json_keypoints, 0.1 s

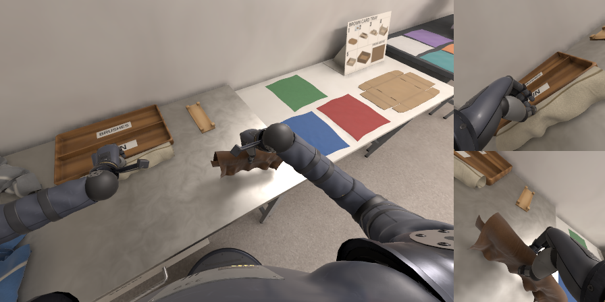R 471 -137 946, -1 0 -100, 98 22 -1, 25, tips 16 15 126, 16 56 127, 3 54 128, -13 51 122, -28 49 109. L 516 308 938, 38 14 -91, -86 -30 -41, 4, tips 15 -38 124, 21 -61 126, 4 -52 126, -12 -60 122, -27 -82 111. Base. Head -9 54. Camera 122 -11 1470, 58 -9 -81, -15 -99 0
{"right": {"points": [471.7, -136.6, 1066.2, 448.6, -141.4, 946.3, 492.7, -131.6, 946.0], "thumb": [16.2, 14.9, 125.7], "index": [15.9, 56.2, 126.8], "middle": [3.3, 54.0, 128.5], "ring": [-12.6, 50.7, 121.8], "little": [-28.0, 48.6, 109.4]}, "left": {"points": [470.5, 291.7, 1047.9, 506.1, 304.5, 933.4, 526.5, 311.7, 943.1], "thumb": [15.4, -37.6, 124.4], "index": [21.1, -61.1, 125.7], "middle": [4.4, -51.5, 125.8], "ring": [-12.3, -59.5, 121.8], "little": [-27.0, -82.4, 111.0]}, "base": [0.0, 0.0, 0.000], "head": [-0.151, 0.950]}

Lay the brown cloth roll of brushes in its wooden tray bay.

{"right": {"points": [471.6, -136.6, 1066.5, 455.7, -139.9, 946.6, 485.4, -133.3, 946.4], "thumb": [16.8, 50.1, 117.6], "index": [19.4, 35.3, 119.9], "middle": [4.3, 42.2, 121.8], "ring": [-12.1, 48.2, 120.7], "little": [-27.9, 49.1, 109.4]}, "left": {"points": [470.3, 291.6, 1047.8, 507.5, 304.9, 934.1, 524.8, 311.0, 942.2], "thumb": [15.4, -41.3, 124.4], "index": [21.1, -55.1, 125.7], "middle": [4.4, -51.1, 125.6], "ring": [-12.4, -53.4, 121.9], "little": [-28.0, -90.4, 109.0]}}
